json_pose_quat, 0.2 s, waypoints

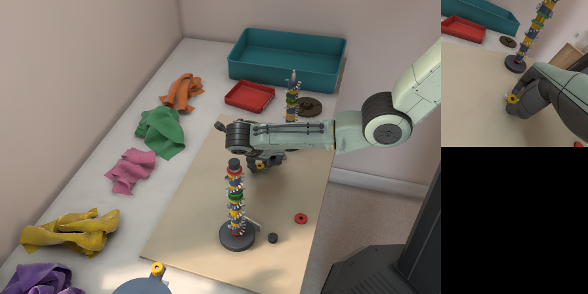R 351 -421 32, 2 -19 -98, -100 -10 0, 14, tips 19 32 149, 20 78 150, 8 52 90, -13 49 79. Camera 879 333 960, -34 -65 -68, -86 50 -5
{"arm": {"position": [0.351, -0.421, 0.032], "rotation": [0.064, 0.738, -0.668, 0.071], "gripper": 0.014, "thumb": [0.019, 0.032, 0.149], "index": [0.020, 0.078, 0.150], "middle": [0.008, 0.052, 0.090], "ring": [-0.013, 0.049, 0.079]}}

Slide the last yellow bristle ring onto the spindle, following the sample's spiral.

{"arm": {"position": [0.350, -0.421, 0.054], "rotation": [0.063, 0.748, -0.657, 0.073], "gripper": 0.000, "thumb": [0.019, 0.035, 0.149], "index": [0.020, 0.075, 0.151], "middle": [0.008, 0.053, 0.089]}}
